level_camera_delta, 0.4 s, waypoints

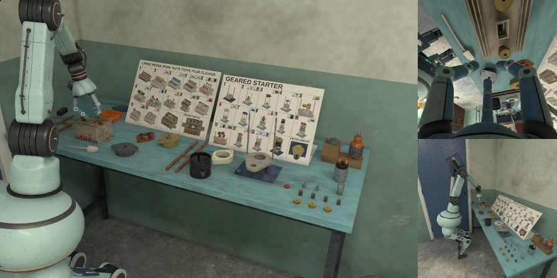R -463 649 1541, 23 97 -5, 90 -19 39, 36, tips 0 -26 147, 23 13 147, -22 14 146. Base. Camera 783, 1 44 90, 100 -1 0

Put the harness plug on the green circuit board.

R495500489479433495500t500500500m500500500 B500500500
